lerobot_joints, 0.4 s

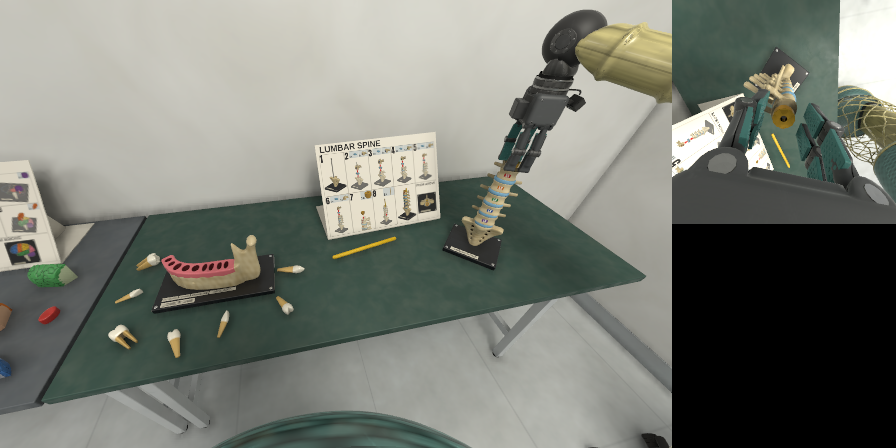R joints 143 67 54 100 -69 -101 140, 654 -494 308, -1 0 -100, -93 36 1, 48. Torso joints 503. Base. Head -6 40. Camera 135 -10 581, 76 -8 -65, -10 -99 0
{"j1.pos": 142.7, "j2.pos": 67.1, "j3.pos": 54.2, "j4.pos": 100.1, "j5.pos": -69.2, "j6.pos": -100.8, "j7.pos": 139.5, "grip.pos": 43, "t1.pos": 503.2, "forward.pos": 0.0, "left.pos": 0.0, "turn_left.pos": 0.0, "pan.pos": -5.7, "tilt.pos": 40.2}

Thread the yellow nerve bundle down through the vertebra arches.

{"j1.pos": 143.7, "j2.pos": 65.6, "j3.pos": 55.8, "j4.pos": 98.1, "j5.pos": -67.6, "j6.pos": -103.4, "j7.pos": 139.0, "grip.pos": 43, "t1.pos": 502.8, "forward.pos": 0.1, "left.pos": 0.0, "turn_left.pos": 0.0, "pan.pos": -5.7, "tilt.pos": 40.2}
